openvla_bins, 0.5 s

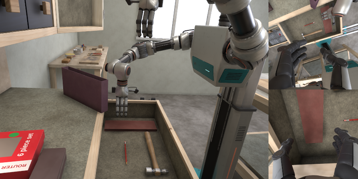R -78 112 1106, -6 94 35, 9 35 -93, 118, tips 0 -69 145, 23 67 147, 0 67 147, -23 67 147. L 52 -236 777, -7 94 35, 30 -31 90, 38, tips 0 29 145, 23 -27 146, 0 -27 146, -23 -27 146. Camera 1337, 6 -94 -35

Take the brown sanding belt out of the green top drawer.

123 197 153 128 128 128 230 128 131 128 128 125 128 128 125 128 128 125 128 128 128 128 128 128 128 77 128 128 128 128 128 128 128 128 128 128 128 128
